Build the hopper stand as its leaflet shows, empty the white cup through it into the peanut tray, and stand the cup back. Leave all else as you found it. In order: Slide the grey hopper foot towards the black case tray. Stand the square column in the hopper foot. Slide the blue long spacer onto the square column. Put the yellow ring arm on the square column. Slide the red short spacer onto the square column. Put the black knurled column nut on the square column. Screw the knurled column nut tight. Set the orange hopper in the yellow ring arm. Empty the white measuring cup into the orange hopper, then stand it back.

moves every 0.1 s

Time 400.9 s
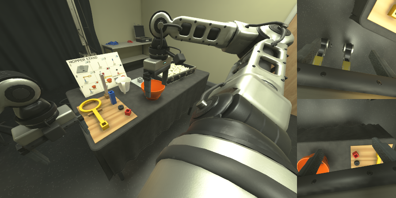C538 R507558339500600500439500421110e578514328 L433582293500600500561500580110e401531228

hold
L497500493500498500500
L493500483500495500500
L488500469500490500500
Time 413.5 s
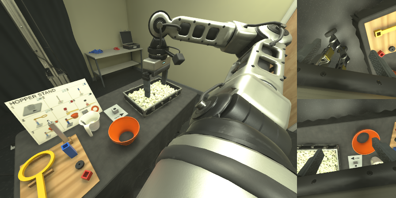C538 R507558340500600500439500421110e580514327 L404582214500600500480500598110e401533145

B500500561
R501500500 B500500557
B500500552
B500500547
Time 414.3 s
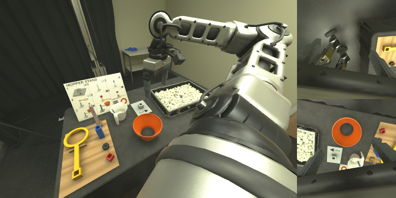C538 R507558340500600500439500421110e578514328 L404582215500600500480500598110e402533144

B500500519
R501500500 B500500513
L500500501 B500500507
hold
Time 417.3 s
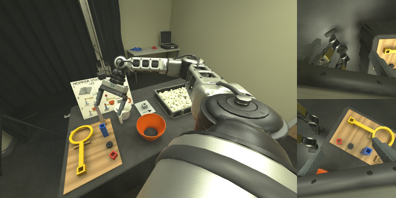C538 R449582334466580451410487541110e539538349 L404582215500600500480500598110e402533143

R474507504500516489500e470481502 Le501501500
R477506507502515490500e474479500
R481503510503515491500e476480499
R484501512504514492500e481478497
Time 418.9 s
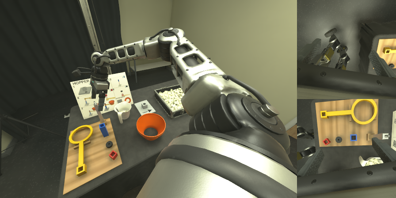C538 R433584347470593478442500581110e519517347 L404582215500600500480500598110e402533143

R524521528502521496500e521507504
R531527535503526496488e524512505
R534530540503529496500e528516504
R535530541503530497488e526516503
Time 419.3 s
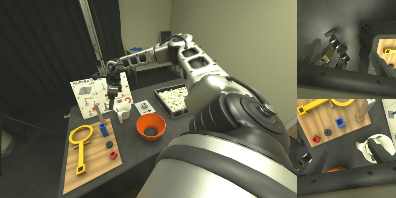C538 R445595361470595493474499597092e529522348 L404582215500600500480500598110e402533143

R535530541503531499500e526518502
R536530540503531500488e523517501
R536530540503530501500e523516499
R536530540504530502497e519516499
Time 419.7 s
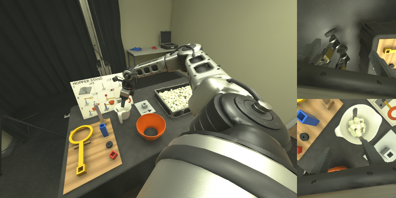C538 R461608379471595510519496598068e539529349 L404582215500600500480500598110e402533143

R536529541504531503500
R536529540504531505500
R535530540504530506500
R535530540504529507500e506516498
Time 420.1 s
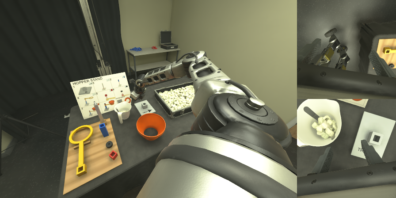C538 R476620396474592528560494579065e545535348 L404582215500600500480500598110e402533143

R533529540505528508500e502516499
R531528537505526508500e499516499
R523522529504521507500e495514500
R515516520502514506500e494509500
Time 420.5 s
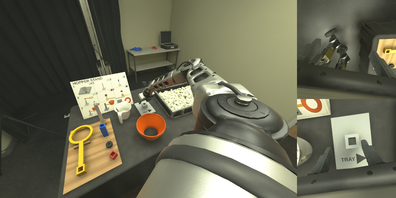C538 R489632411477588542586498551065e545542348 L404582215500600500480500598110e402533143

R506508510501507503500e495504500
R502503503501502501500
hold
hold
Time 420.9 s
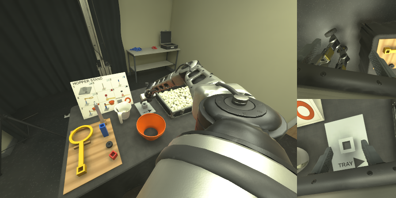C538 R491634414477586545589500546065e543543348 L404582215500600500480500598110e402533143

R497511503
R494522507
R494528508
R496527508
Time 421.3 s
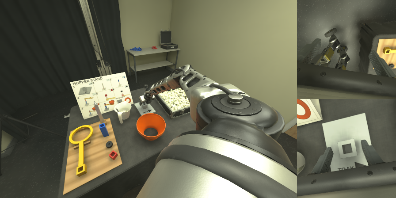C538 R489642416477586545589500546065e537549348 L404582215500600500480500598110e402533143

R497523506
R497517504
R499509502
R500503501
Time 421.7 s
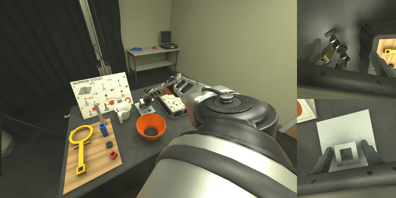C538 R488649418477586545589500546065e531556346 L404582215500600500480500598110e402533143

hold
R500500500500500500460
R500500500500500499460
R500500500500500500460
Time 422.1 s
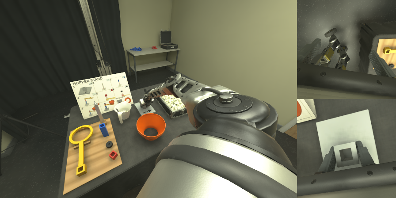C538 R488649418477586545589500546040e531556346 L404582215500600500480500598110e402533143

R500500500500500500490
R500500500500500500490
R500500500500500500490
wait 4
R502493499
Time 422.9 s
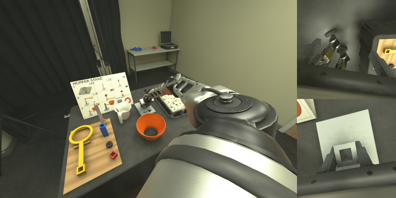C538 R488649418477586545589500546040e531556346 L404582215500600500480500598110e402533143

R505487498
R512486495
R520486494
R524487495
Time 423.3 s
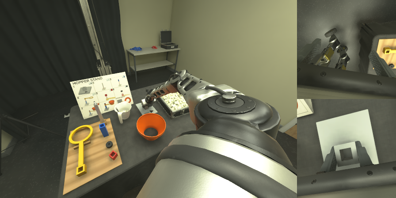C538 R493648414476587544588500547040e536553346 L404582215500600500480500598110e402533142

R524488496
R525482494
R525483494
R524486493
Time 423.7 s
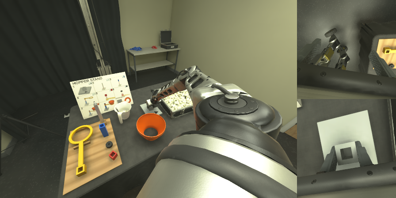C538 R503647411477587544589500546040e545548346 L404582214500600500480500598110e402533142

R519487494502500502500
R520488495
R519489496
R514490500502502500500
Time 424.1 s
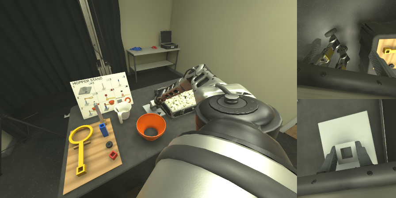C538 R509646409476586544588500547040e552546345 L404582215500600500480500598110e402533142

hold
hold
hold
R502499504501501500525
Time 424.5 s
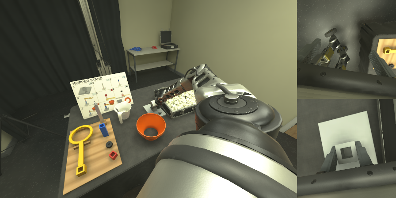C538 R510646409477586545589500546040e553546345 L404582215500600500480500598110e402533142

hold
R502499503
hold
hold
hold
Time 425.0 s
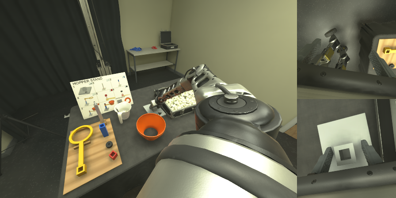C538 R510646410477586546589500546065e552546345 L404582215500600500480500598110e402533143

R503490494
R505479487
R497468482499501500500
R483463478498501500497
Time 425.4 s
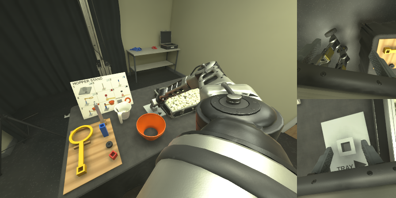C538 R510638405477586545589500545065e560542343 L404582215500600500480500598110e402533143

R470461477497501499500
R463462478496501498496
R457463479496502498500
R454465480496502499496
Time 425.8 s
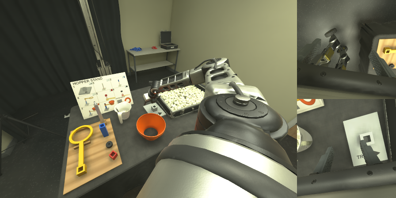C538 R496622396480589542590500543060e562538342 L404582215500600500480500598110e402533143

R452468482496502499500
R451470483495502498497
R449471484496501498500
R448473485496501498500e459492511
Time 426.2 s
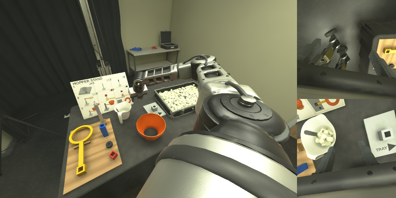C538 R475608389483591537591501541053e550537347 L404582215500600500480500598110e402533143

R447475485496502499500e454491510
R446477485496502499500e450492506
R446479486497502498500e448492502
R445481486497502498497
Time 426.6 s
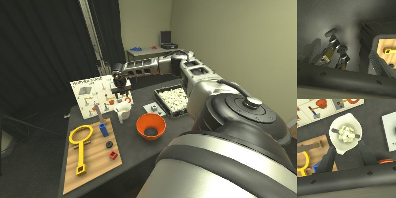C538 R452598382486594532592501538053e529533349 L404582215500600500480500598110e402533143

R443484486496502498500
R443488486496502499500
R444494487497502499500
R447499487497501499500
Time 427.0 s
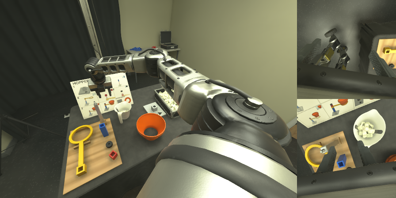C538 R428593377490596527594500535050e503532344 L404582215500600500480500598110e402533143

R458503489498501499500
R472505493499501499500
R487504497
hold
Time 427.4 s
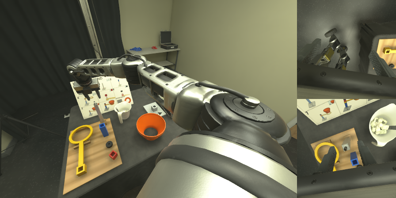C538 R415594373492597525594499534050e487535336 L404582215500600500480500598110e402533143

R500500501
hold
R499502500500499500500
R498511499500495500500
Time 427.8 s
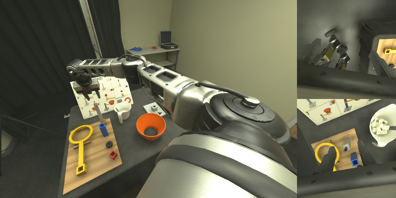C538 R415594373491596525594500535050e487535336 L404582215500600500480500598110e402533143

R497521498500492500500
R498529498500492500500
R498531498500494500500
R499529499
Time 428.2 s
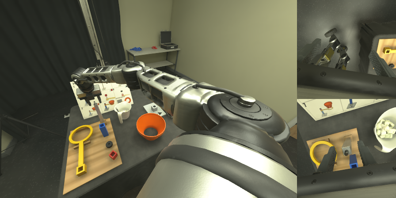C538 R414605372489597524590500544050e487540335 L404582215500600500480500598110e402533143

R500525500500499501500
R500521500
R500516500500500500500
R500509499
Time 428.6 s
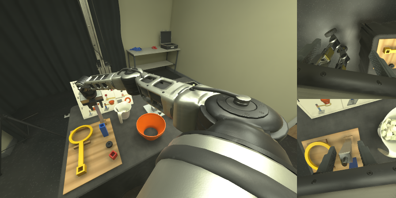C538 R413615372488596523589500545050e485545334 L404582215500600500480500598110e402533143

R500502500
hold
R500500500500500500460
R500500500500500500460
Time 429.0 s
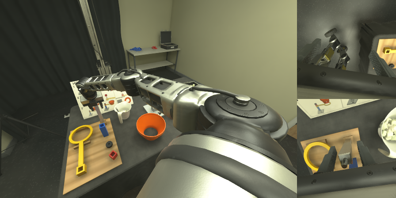C538 R413615372488596524589500545032e485546333 L404582215500600500480500598110e402533143

R500500500500500500468
hold
R500498500
R500486500
R500473500
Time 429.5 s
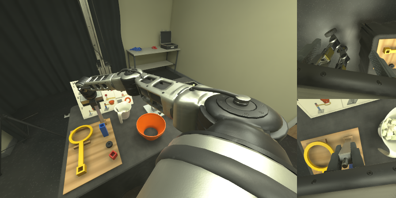C538 R414614372488597523589500545020e486545334 L404582215500600500480500598110e402533143

R500467500
R500471499
R500482500
hold
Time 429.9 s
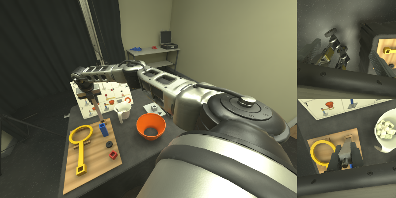C538 R413602372488596524589500545020e488539336 L404582215500600500480500598110e402533143

hold
R507490503500503500500
R515479506500508500500
R527469512500514500500
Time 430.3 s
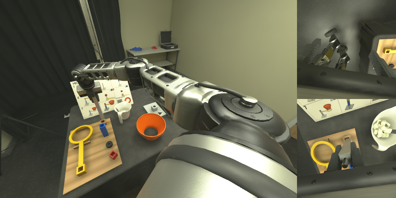C538 R417598373489596524592500540020e491536338 L404582215500600500480500598110e402533143

R537466515500518500500
R546468519500522500500
R551474521500524500500
R555482522500525500500
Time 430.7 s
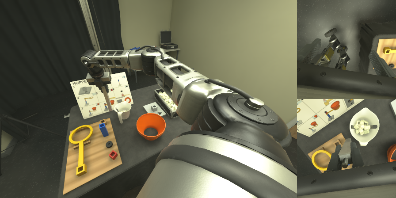C538 R435585381497596526599500511020e505529345 L404582215500600500480500598110e402533143

R556489522500525500500e540490510
R557496522500525499500
R557501522500525499500
R557507521500524500500
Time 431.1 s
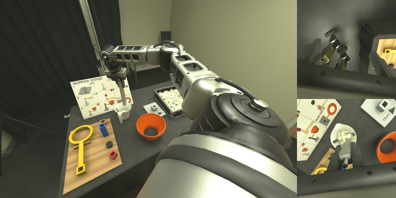C538 R459583390507596526597500474020e522527349 L404582215500600500480500598110e402533143

R557511520500524500500
R556514519500525500500
R555516519500525500500
R555518518500524500500
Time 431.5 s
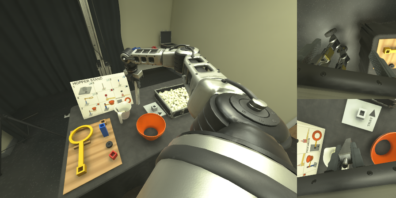C538 R483589399515596522581501441020e536530349 L404582215500600500480500598110e402533143

R554519517500524500500
R552520516500524500500
R548519514500522499500
R538515511500517499500
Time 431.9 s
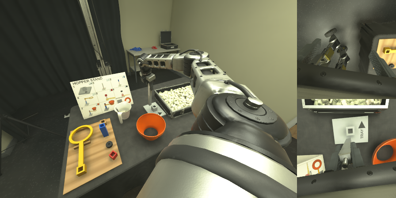C538 R505598406522596515556500417020e545534348 L404582215500600500480500598110e402533143

R526510508500512500500
R513504504
R504501500500502500500
R500499499
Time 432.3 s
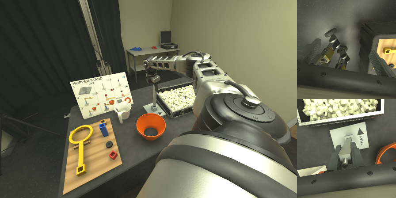C538 R512601408523596513546500411020e547535347 L404582215500600500480500598110e402533143

hold
hold
R500501500
R500503500
R500505499
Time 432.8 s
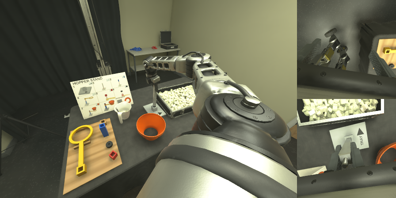C538 R513602408524596512546500411020e547535347 L404582215500600500480500598110e402533143

R499506499
R500507500
R500507500
R500504500
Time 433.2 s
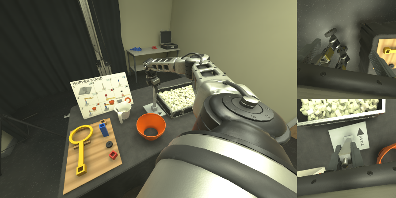C538 R513605407524596512546500411020e546536348 L404582215500600500480500598110e402533143

hold
hold
R500507500
R500515500
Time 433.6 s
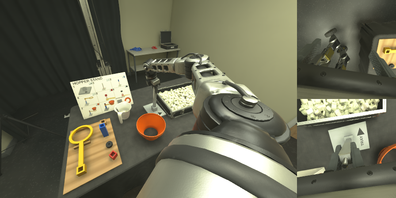C538 R513606408524596512546500411020e546537348 L404582215500600500480500598110e402533143

R500518500
R500516499
R500513499
R500511500e495499501
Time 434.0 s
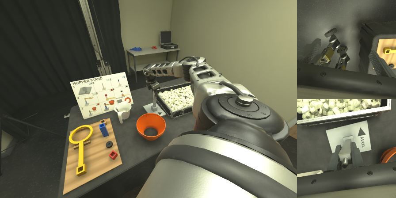C538 R513613407524596512546500411020e544539348 L404582215500600500480500598110e402533143

R500511500e495500501
R500515500
R500515500
R500515500
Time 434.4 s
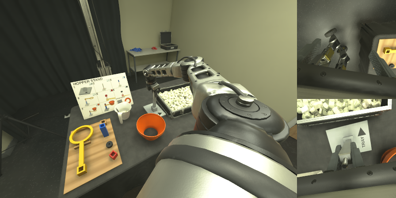C538 R512614408524596513546501411020e543539349 L404582215500600500480500598110e402533144

hold
hold
R501508500
R500503500
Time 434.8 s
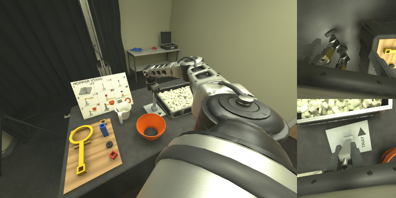C538 R512615408524596513546500411020e543539349 L404582215500600500480500598110e402533143

R500498500
R499495500
R499494499
hold
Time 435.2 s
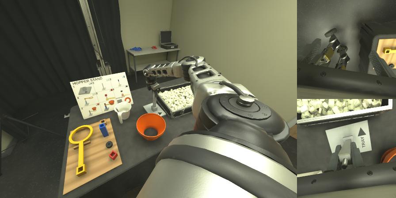C538 R513614407523596512546500411020e544539347 L404582215500600500480500598110e402533142

hold
R499494499500500500530
hold
hold
hold
